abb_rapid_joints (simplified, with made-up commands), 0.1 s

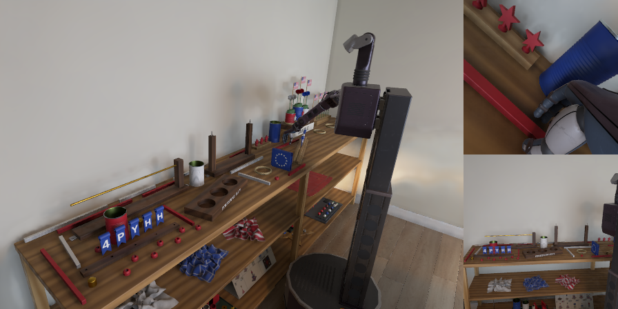R joints 61 68 -109 59 103 -8 5, 464 -529 20, 0 1 -100, 96 -27 0, 30, tips 12 18 105, 18 60 105, 3 61 105, -10 61 102, -23 62 92. Torso joints 782. Base. Camera 26 1446 701, 37 -85 -37, -91 -41 3
MoveAbsJ [61.0,68.2,-109.1,58.8,103.1,-8.4,5.4], v10, fine, tool0;
g_MoveTo 29.9;
Set_thumb [12.4,18.0,104.8];
Set_index [17.7,60.3,105.4];
Set_middle [3.4,60.7,105.2];
Set_ring [-10.5,60.9,102.4];
Set_little [-22.9,62.4,91.9];
Set_torso [781.8];
Set_base [0.0,0.0,0.0];

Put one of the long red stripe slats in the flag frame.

MoveAbsJ [57.8,67.1,-106.0,57.0,106.1,-8.2,1.5], v150, fine, tool0;
g_MoveTo 30.2;
Set_thumb [12.1,17.8,104.8];
Set_middle [3.4,60.8,105.2];
Set_ring [-10.5,60.2,102.4];
Set_little [-22.8,62.6,91.9];
Set_base [-0.1,0.0,0.0];
